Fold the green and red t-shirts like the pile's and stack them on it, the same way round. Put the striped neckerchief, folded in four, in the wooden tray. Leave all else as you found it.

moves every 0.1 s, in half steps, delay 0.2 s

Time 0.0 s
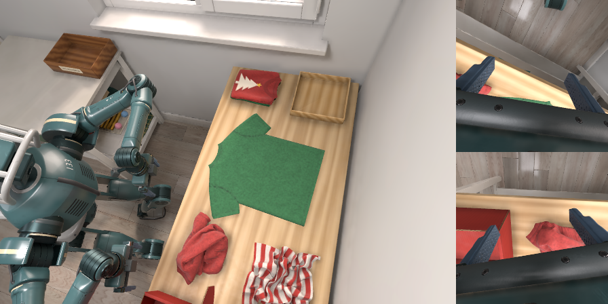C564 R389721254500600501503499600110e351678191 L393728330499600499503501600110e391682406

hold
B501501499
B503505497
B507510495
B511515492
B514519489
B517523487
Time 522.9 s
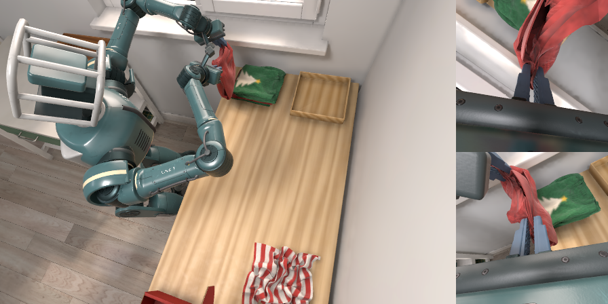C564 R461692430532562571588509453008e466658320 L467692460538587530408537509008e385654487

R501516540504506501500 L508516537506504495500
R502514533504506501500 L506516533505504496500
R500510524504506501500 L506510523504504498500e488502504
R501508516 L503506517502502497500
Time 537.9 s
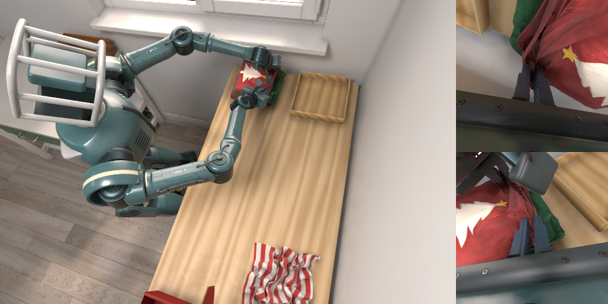C564 R507737433550552569580503440008e464689325 L517737463527584547404521519008e430674452

R488474504500500500500e504480498 L488472504498500499500
R482468505e505478493 L483466503497500498500
R479460505500498503500 L479460505498500496500
R475458507 L475460507498502496500
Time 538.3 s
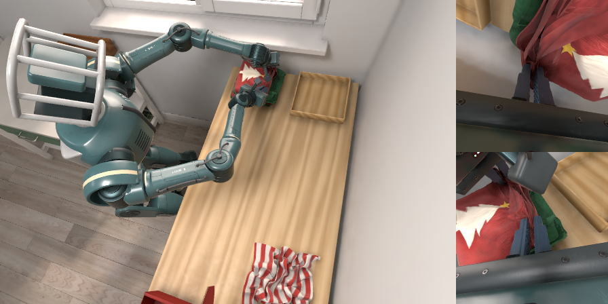C564 R506733434550552569580504440008e465686325 L515733464528584546404521519008e428672454

R474458509 L474458506498502496500
R473460508499500502500 L472460505496500495500
R473460508499498504500 L471462507
R470462508e501468506 L470462508497500498500
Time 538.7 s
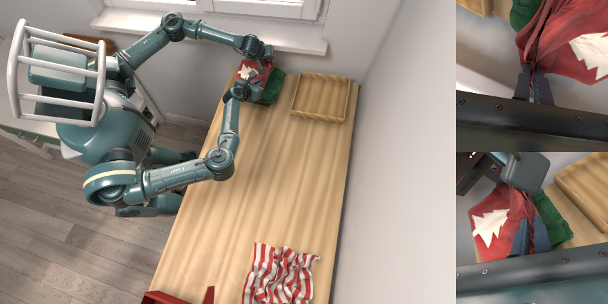C564 R500725435549553570580505440008e466681324 L510724465531584544405525520008e423666462

R467462509500498503500 L468462507495502497500
R464464509 L465464508496500495500
R464464509499500504500 L464466509496500495500
R464466509499500504500 L465466508
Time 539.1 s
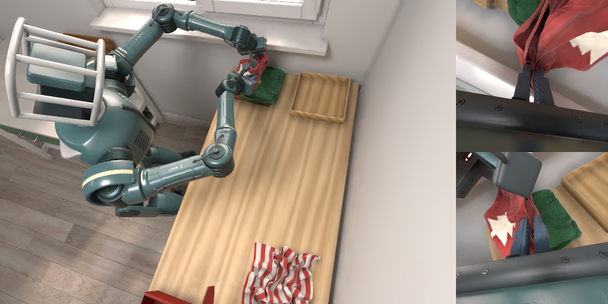C564 R494716437546554570581507442008e466675325 L503716467534584542406528519008e416661469

R462466510 L463468508498502496500
R460470509500498503500 L460470509496502495500
R462470510499498504500 L459472510496500495500
R459472510 L460474509496500495500
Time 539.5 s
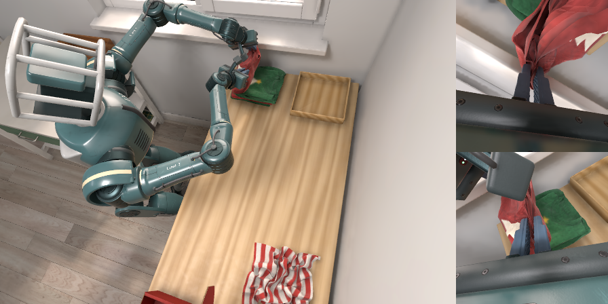C564 R486709439545555570581508442008e465671326 L496709469537584540407532520008e407658476

R459474510499500504500e494476513 L460474509496500495500
R456474511499498504500 L456474511495500497500
R456478511 L453478511495502497500
R453482511500498503500 L454482510496502495500
